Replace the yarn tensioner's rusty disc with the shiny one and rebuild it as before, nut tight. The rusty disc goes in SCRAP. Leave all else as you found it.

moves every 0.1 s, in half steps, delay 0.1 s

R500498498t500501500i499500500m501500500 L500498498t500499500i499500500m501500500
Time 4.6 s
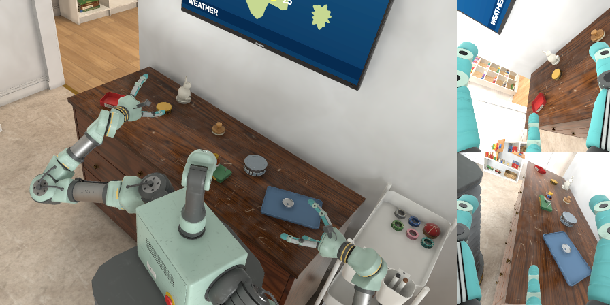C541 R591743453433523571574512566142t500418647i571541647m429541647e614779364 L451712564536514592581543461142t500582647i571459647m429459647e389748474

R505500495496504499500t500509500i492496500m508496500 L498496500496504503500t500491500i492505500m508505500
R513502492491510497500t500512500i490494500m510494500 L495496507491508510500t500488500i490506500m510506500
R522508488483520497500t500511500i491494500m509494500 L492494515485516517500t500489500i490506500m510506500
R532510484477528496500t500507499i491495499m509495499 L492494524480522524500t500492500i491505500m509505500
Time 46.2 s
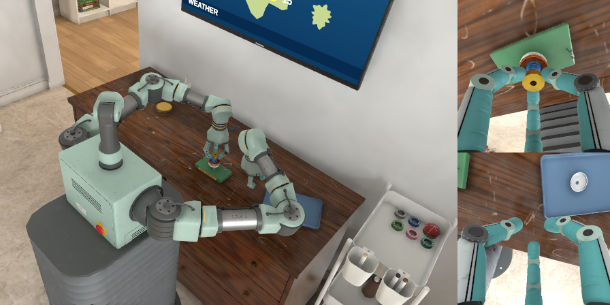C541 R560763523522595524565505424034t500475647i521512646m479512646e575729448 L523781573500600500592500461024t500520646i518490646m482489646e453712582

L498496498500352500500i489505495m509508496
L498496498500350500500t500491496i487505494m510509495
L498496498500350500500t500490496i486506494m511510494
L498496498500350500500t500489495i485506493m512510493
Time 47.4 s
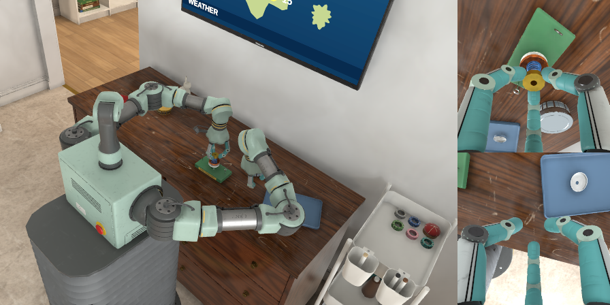C541 R560763523522595524565505424034t500475647i521512646m479512646e575729448 L523781573500600500450500587024t500520646i517491646m482490646e453723584

L500496498500352500500
L498498498500352500500
L498498498500376500500m513507494
L498498500500420500500
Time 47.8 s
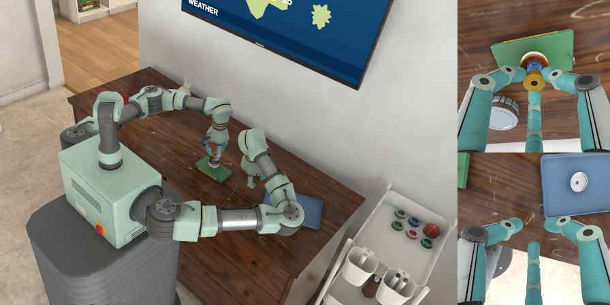C541 R560763523522595524565505424034t500475647i521512646m479512646e575729448 L523781572500600500403500523024t500520646i516490646m482491646e453727584

hold
Lt500491496i489506495m511506495
Lt500492497i492504496m509505496
hold
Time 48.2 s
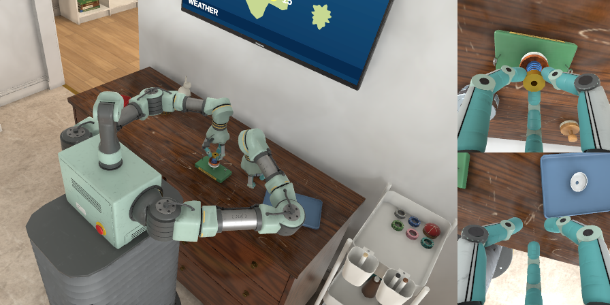C541 R560763523522595524565505424034t500475647i521512646m479512646e575729448 L523781573500600500400500498024t500520647i517490646m482490646e454729584

hold
L498494498i491505496
L498492498
L498490498
L498488498
L498488498
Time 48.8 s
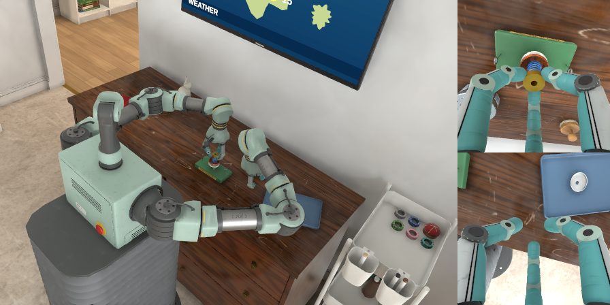C541 R560763523522595524565505424034t500475647i521512646m479512646e575729448 L523780572500600500400500498024t500520647i517490646m482490646e454729584

L498488500
hold
L496494501
hold
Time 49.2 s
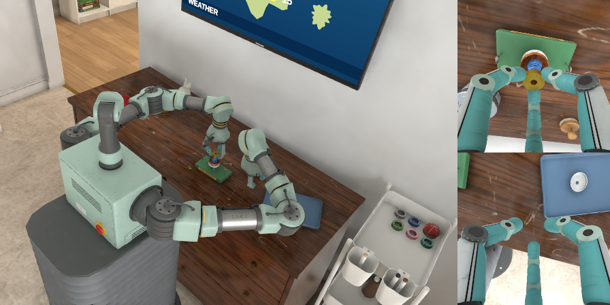C541 R560763523522595524565505424034t500475647i521512646m479512646e575729448 L523779573500600500400500498024t500520647i517490646m482490646e454728584

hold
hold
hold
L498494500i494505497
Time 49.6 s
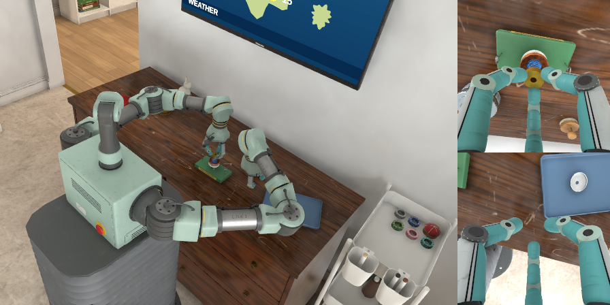C541 R560763523522595524565505424034t500475647i521512646m479512646e575729448 L523778572500600500400500498023t500520647i515491645m482490646e454727584

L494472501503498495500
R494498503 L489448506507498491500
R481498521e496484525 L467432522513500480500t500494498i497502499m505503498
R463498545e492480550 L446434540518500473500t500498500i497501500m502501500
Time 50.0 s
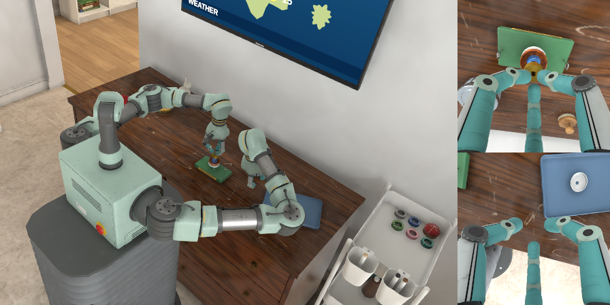C541 R560763523522595524565505424034t500475647i521512646m479512646e575729448 L523774573503600502400503497009t500513644i511495643m489494643e453726585

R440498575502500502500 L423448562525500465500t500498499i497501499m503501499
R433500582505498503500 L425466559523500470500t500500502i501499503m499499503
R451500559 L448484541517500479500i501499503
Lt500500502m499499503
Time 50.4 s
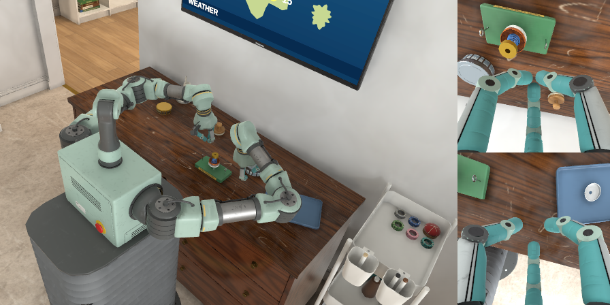C541 R552763534520595525565506424034t500475647i521512646m479512646e573726458 L512766582520597514402520499008t500512645i510494645m490494645e437723593

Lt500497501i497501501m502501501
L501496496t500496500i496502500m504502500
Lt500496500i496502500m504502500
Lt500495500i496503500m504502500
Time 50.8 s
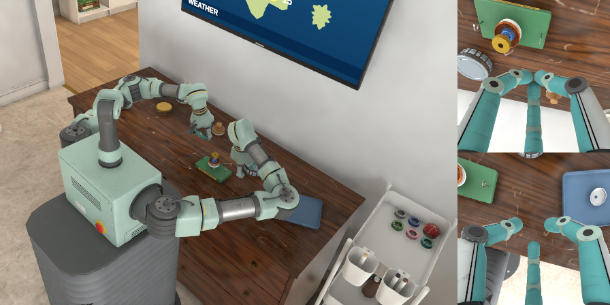C541 R551763536520594526565507424034t500475647i521512646m479512646e572727462 L511766583523596516403523500003t500509646i508495647m491495646e432724595

Lt500500501i501500500m499500500
L499498496t500512500i510495500m491495500
L505500493498502502500t500518499i517490499m484491499
L510500488497502507500t500520499i518490500m483490500
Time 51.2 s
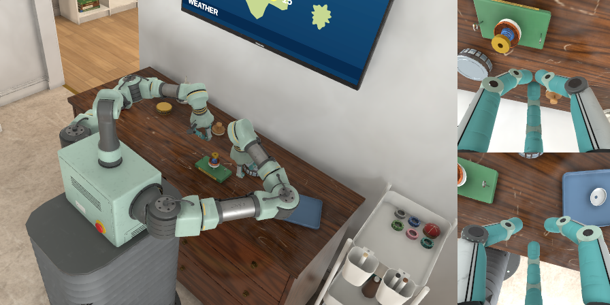C541 R550763536520594526565507425034t500475647i521512646m479512646e572727462 L511766583523596516403523499012t500515647i512493647m488493646e432724595

L514502485493504509500t500513500i512493500
L517502483494504511500
L521504480492506512500
L525504478492506514500
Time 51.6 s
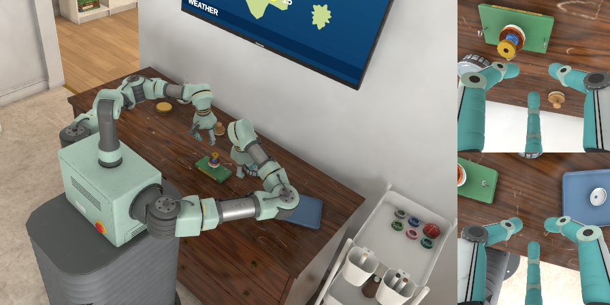C541 R551763536520594526565507424034t500475647i521512646m479512646e572727462 L513767581518598512402518501045t500531647i526485647m474485647e436723593

L526506475491506516500
L528506473489506516500
L528506473489506516500
L526506473490506514500
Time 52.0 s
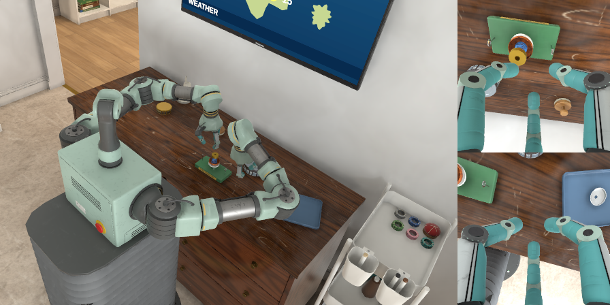C541 R551763536520594526565507424034t500475647i521512646m479512646e572727462 L518768577510599506401509504046t500531647i527485647m473485647e444721590

L524506476492506514500
L519512481494506511500
L516518485493504509500
L509522490
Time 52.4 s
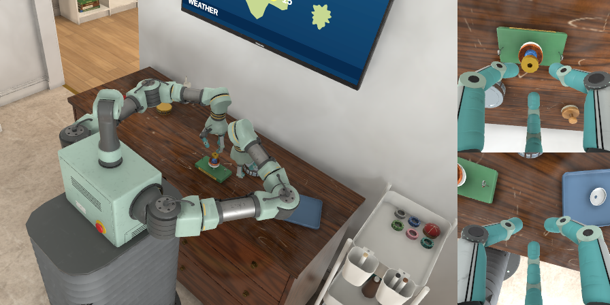C541 R551763536520594526565507424034t500475647i521512646m479512646e572727462 L522770573502600501400502507046t500531647i527485647m473485647e451720585

L503524495
L500524498
L496526501
L496528499
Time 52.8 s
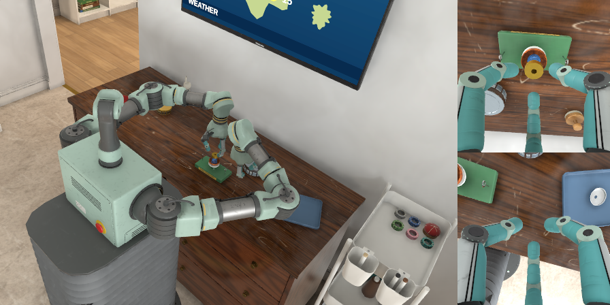C541 R551763536520594526565507424034t500475647i521512646m479512646e572727462 L523774573500600500400500507046t500531647i527485647m473485647e454723584

L496528501
L498526498
L498524498
L498516498
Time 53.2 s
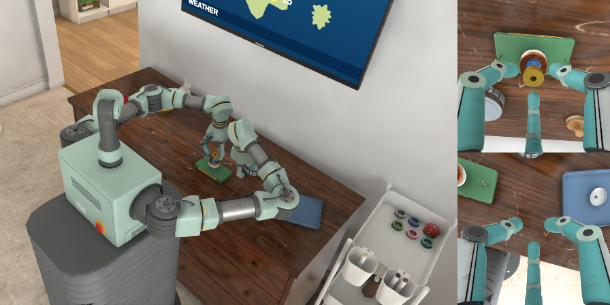C541 R551763536520594526565507424034t500475647i521512646m479512646e572727462 L523779573500600500400500507046t500531647i527485647m473485647e453726584

hold
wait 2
Lt500498500i499501500m502501500
Lt500495500i496502500m504502500
Lt500495500m504502500
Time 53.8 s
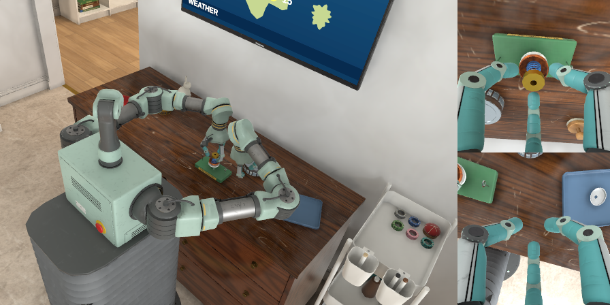C541 R551763536520594526565507424034t500475647i521512646m479512646e572727462 L523781573500600500400500507045t500531647i527485647m473485647e453728584

Lt500495500i496502500m504503500
Lt500495500i496503500m504503500
Lt500495500i496503500m504503500
Lt500495500i496503500m505502500
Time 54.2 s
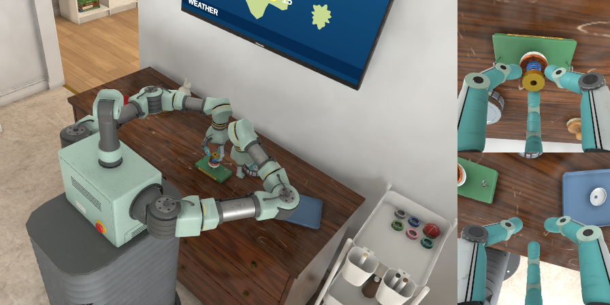C541 R551763536520594526565507424034t500475647i521512646m479512646e572727462 L523781573500600500400500507033t500524647i522487647m478488647e453728584

Lt500495500i495502500m505502500
Lt500499500i495502500m502501500
Lt500496498i496502498m504503498
Lt500491496i490506495m511506495
Lt500488494i487508492m515508492
Lt500490496i489507494m512507494
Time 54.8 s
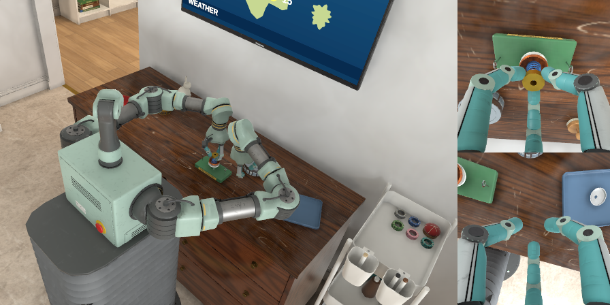C541 R551763536520594526565507424034t500475647i521512646m479512646e572727462 L523781573500600500400500507024t500519646i518490646m482490646e453728584

L498498498
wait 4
L498496498
L498492500
L498490500t500490496m513507494
L498488500t500489495i488508494m513507493
L498498498t500488495i487508493m514508493
L498498498
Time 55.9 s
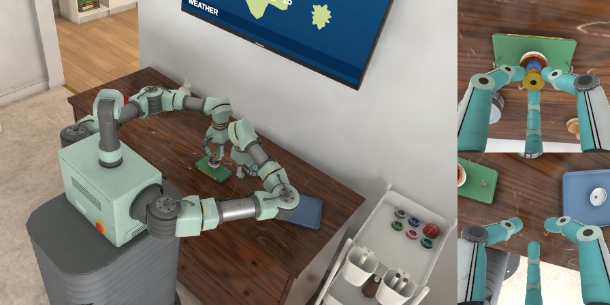C541 R551763536520594526565507424034t500475647i521512646m479512646e572727462 L523780573500600500400500507024t500520647i518490646m482490646e453727584

hold
hold
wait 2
Lt500491496i489506495m511507495
L498498498500508500500t500496498i496502498m504503498
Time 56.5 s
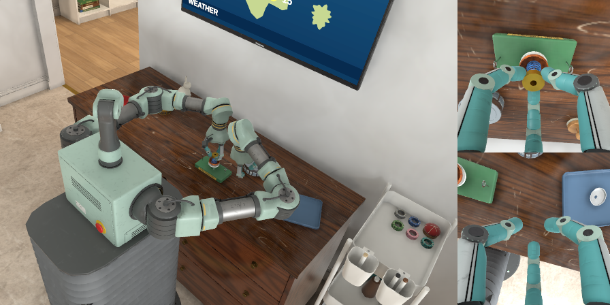C541 R551763536520594526565507424034t500475647i521512646m479512646e572727462 L523781573500600500400500507024t500519647i518490646m483490646e453727584

L498496498500548500500t500501500i501500500m499500500
L498496498500592500500t500502500i502499500m498499500
L498496500500628500500t500503500i502499500m498498500
L498498500500644500500t500504500i503498500m497498500
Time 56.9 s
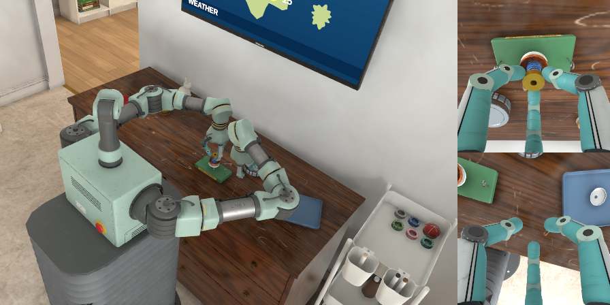C541 R551763536520594526565507424034t500475647i521512646m479512646e572727462 L523781573500600500404500527028t500521647i519490646m481489647e453726584

L498498500500648500500i502499500
L498496498500648500500i502499500
L498496498500648500500t500501500i501499500
L498496498500648498500
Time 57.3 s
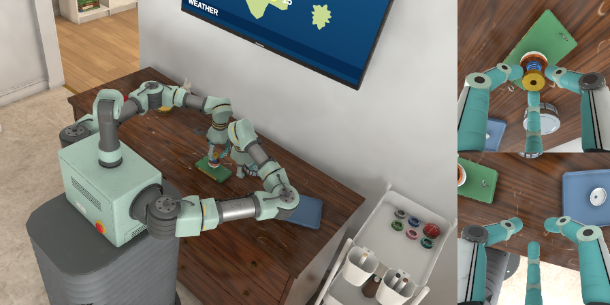C541 R551763536520594526565507424034t500475647i521512646m479512646e572727462 L523781573500600500453500588034t500525647i522488646m478487647e453721584

L496498499500650498500
L496498501500650498500
L496498501500648500500
L498498500500648500500
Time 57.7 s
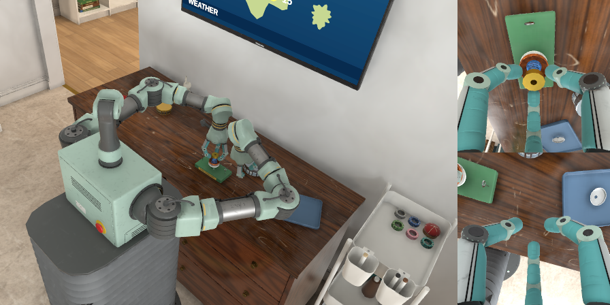C541 R551763536520594526565507424034t500475647i521512646m479512646e572727462 L523781573500600500533500594035t500526647i522487646m478487647e453717584

L498496498500648500500
L498496498500650500500
L498496498500650498500
L498498500500650498500
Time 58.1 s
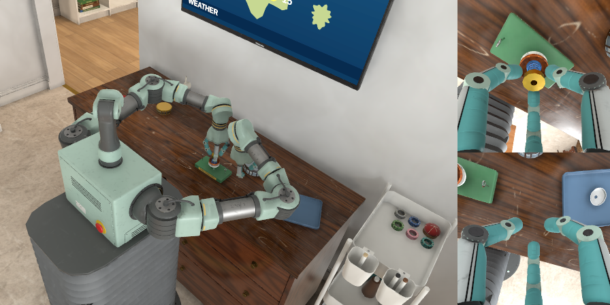C541 R551763536520594526565507424034t500475647i521512646m479512646e572727462 L523781573500600500592500539035t500526647i522487646m478487647e453714583

L498498500500648498500
L496498501500648500500
L498496498502648500500
L498498498500648500500e505496495
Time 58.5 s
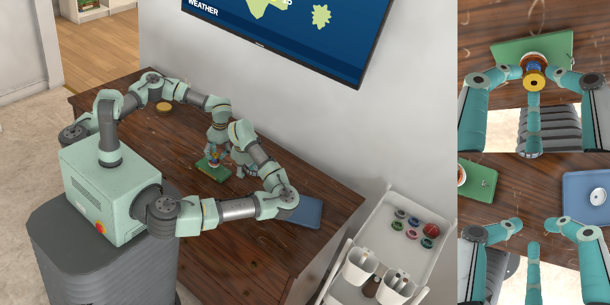C541 R551763536520594526565507424034t500475647i521512646m479512646e572727462 L523781573500600500591500459035t500526647i522487646m478487647e453711582

L498496498500650500500
L496498499500650500500
L496498499500650500500
L498498498500648498500
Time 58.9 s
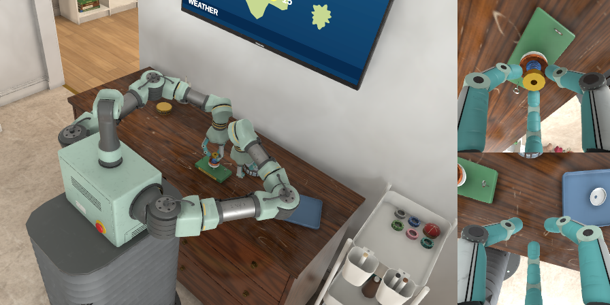C541 R551763536520594526565507424034t500475647i521512646m479512646e572727462 L523781573500600500531500405035t500526647i522487646m478487647e454709582

L498496498500648500500
L498498498500640500500
L498498500500604500500
hold
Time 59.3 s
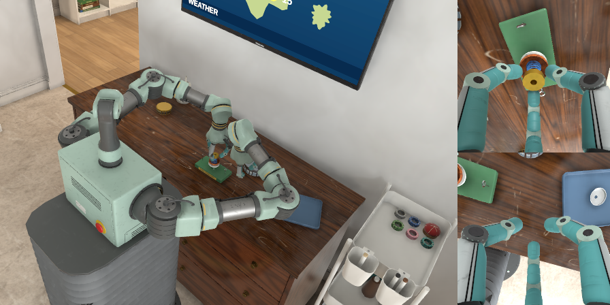C541 R551763536520594526565507424034t500475647i521512646m479512646e572727462 L523781573500600500451500413035t500526647i522487646m478487647e454707581

hold
hold
hold
L498496498
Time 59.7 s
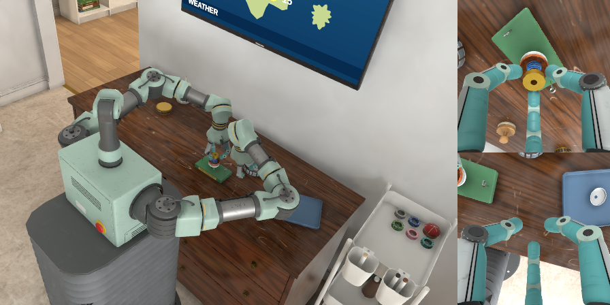C541 R551763536520594526565507424034t500475647i521512646m479512646e572727462 L523781573500600500431500428035t500526647i522487646m478487647e454707581

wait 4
L498496498500502500500t500494500i496502500m505503500
hold
Lt500494500i496502500m505503500
L496498499500494500500t500499499i496502500m501501499
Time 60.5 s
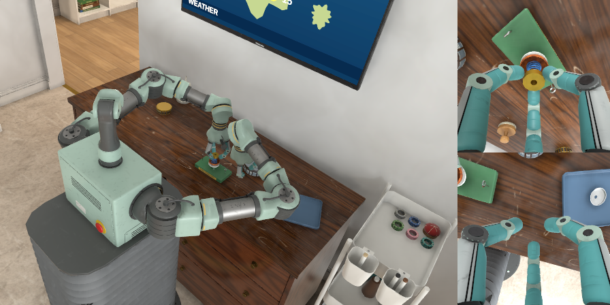C541 R551763536520594526565507424034t500475647i521512646m479512646e572727462 L523780573500600500430500428028t500521647i519489647m481489647e454707581

L496498499500454500500i496502500
L498498498500410500500t500495499i497502499m505503498
L498498498500372500500t500490497i492505496m512506496
L498498498500356500500t500487495i488507493m515508493
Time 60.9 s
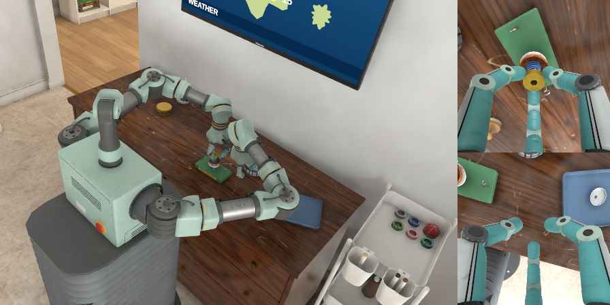C541 R551763536520594526565507424034t500475647i521512646m479512646e572727462 L523780572500600500453500412026t500521647i518490647m481490647e454707581

L496498499500350500500t500487494i486508492m516509492
L496496499500350500500t500487494i485509492m517511491e503520504
L496496499500350500500t500486494i485509492
L498498498500350500500
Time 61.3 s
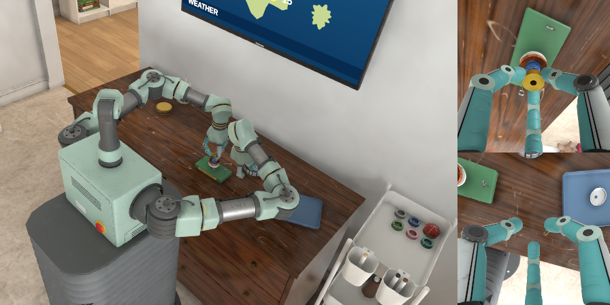C541 R551763536520594526565507424034t500475647i521512646m479512646e572727462 L523780572500600500533500406023t500519647i517490646m482490647e454708582

L498498498502350500500
L498496498502350500500
L498496498500350500500
L498496498500350500500
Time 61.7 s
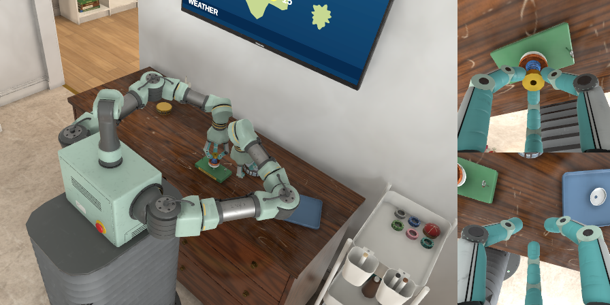C541 R551763536520594526565507424034t500475647i521512646m479512646e572727462 L523780572500600500592500461023t500519647i517490646m483490647e454711582

L496498499500350500500
L498496498500350500500
L496496499500350500500e501528504
L498496498500350500500
